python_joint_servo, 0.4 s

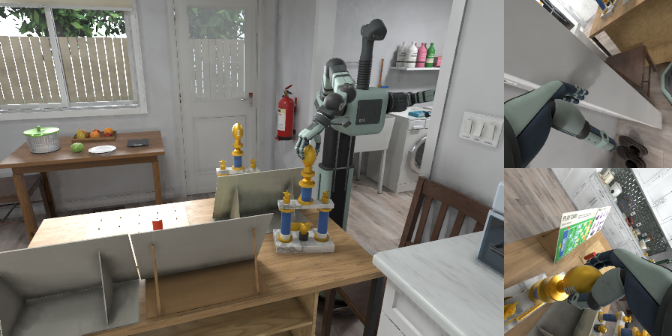R joints 138 18 -11 71 48 -33 24, 521 -537 1154, -2 0 -100, 11 -99 0, 44, tips 12 9 104, 20 66 105, 5 65 105, -8 34 49. L joints 98 132 100 136 72 -27 -117, 218 402 1047, 0 1 -100, -77 64 0, 81, tips 13 10 103, 18 -89 104, 3 -90 105, -11 -90 102. Torso joints 812. Base. Camera 1507 -1069 1507, -89 29 -34, 31 95 1
right.servo_j([2.401, 0.323, -0.193, 1.242, 0.841, -0.580, 0.413])
right.gripper.move(0.044)
right.move_thumb(0.012, 0.009, 0.104)
right.move_index(0.020, 0.066, 0.105)
right.move_middle(0.005, 0.065, 0.105)
right.move_ring(-0.008, 0.034, 0.049)
left.servo_j([1.713, 2.305, 1.744, 2.370, 1.260, -0.475, -2.047])
left.gripper.move(0.081)
left.move_thumb(0.013, 0.010, 0.103)
left.move_index(0.018, -0.089, 0.104)
left.move_middle(0.003, -0.090, 0.105)
left.move_ring(-0.011, -0.090, 0.102)
torso.move(0.812)
base.move(0.000, 0.000, 0.000)

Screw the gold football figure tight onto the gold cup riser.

right.servo_j([2.003, 0.180, -0.548, 0.716, 0.935, -1.282, 0.751])
right.gripper.move(0.029)
right.move_thumb(0.015, 0.037, 0.098)
right.move_index(0.019, 0.055, 0.103)
right.move_middle(0.004, 0.052, 0.101)
right.move_ring(-0.008, 0.035, 0.048)
left.servo_j([1.714, 2.312, 1.746, 2.374, 1.262, -0.479, -2.050])
